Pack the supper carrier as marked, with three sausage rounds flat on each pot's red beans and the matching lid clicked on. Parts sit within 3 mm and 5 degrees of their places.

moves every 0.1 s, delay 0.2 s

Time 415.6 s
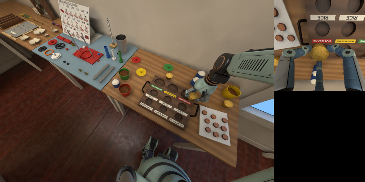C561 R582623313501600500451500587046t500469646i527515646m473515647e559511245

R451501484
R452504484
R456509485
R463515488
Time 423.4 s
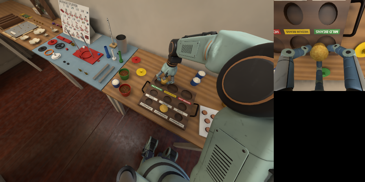C561 R547630347501600501452500588048t500468646i528516646m472516646e549526270

R468499462
R469500461
R472501464
R474502468
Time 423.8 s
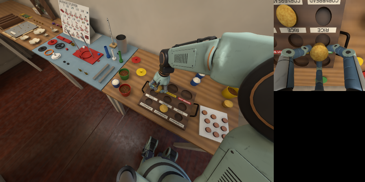C561 R533630330500600500452500588048t500468646i528516646m472515646e545517260

R480503475
R486504483m504499499
R493503491
R497502497
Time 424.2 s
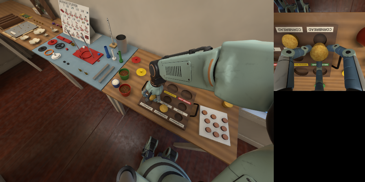C561 R522631316500600500452500588048t500468646i528516646m472515646e543513253

hold
Rm504498499
hold
R501504500
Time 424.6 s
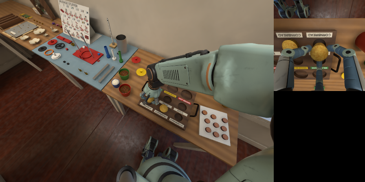C561 R520631314500600500452500588048t500468646i528516646m473516646e542512252

R501511499
R500517499
R500519500
R500517499
